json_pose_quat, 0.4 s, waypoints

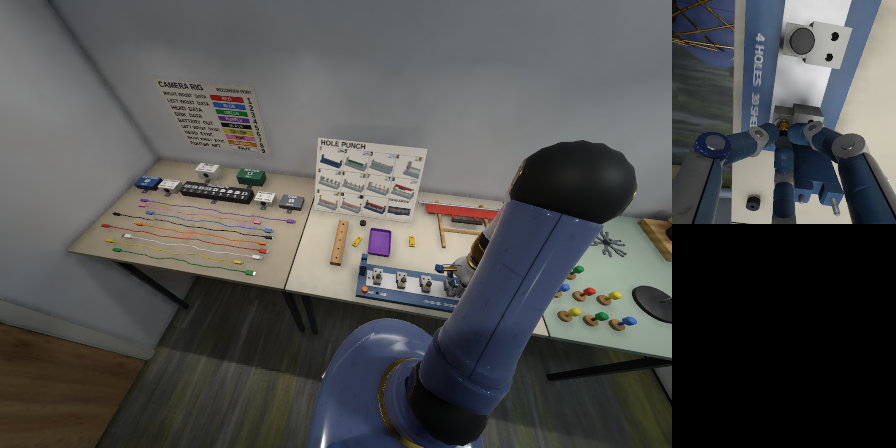R 380 -152 85, -1 -2 -100, 94 -35 -1, 11, tips 0 -14 146, 11 6 147, -12 7 146. Base. Camera 14 164 790, 61 11 -79, 18 -98 0
{"arm": {"position": [0.380, -0.152, 0.085], "rotation": [0.003, 0.822, 0.570, -0.011], "gripper": 0.011, "thumb": [0.000, -0.014, 0.146], "index": [0.011, 0.006, 0.147], "middle": [-0.012, 0.007, 0.146]}, "base": [0.000, 0.000, 0.000]}

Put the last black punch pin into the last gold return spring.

{"arm": {"position": [0.380, -0.152, 0.090], "gripper": 0.017, "thumb": [0.000, -0.017, 0.147], "index": [0.014, 0.007, 0.147], "middle": [-0.015, 0.008, 0.147]}}
